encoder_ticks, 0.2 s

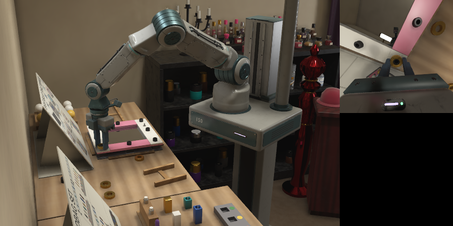R joints 0 55 -41 100 49 45 110, 519 -253 50, 0 1 -100, -7 100 1, 33. Torso joints 558. Base. Camera 1373 960 760, -66 -65 -37, -70 71 0
2050,2670,1584,3189,2608,2562,3294,33,558,0,0,2048

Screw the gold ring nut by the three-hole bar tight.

2095,2641,1652,3189,2538,2524,3028,45,559,0,0,2048
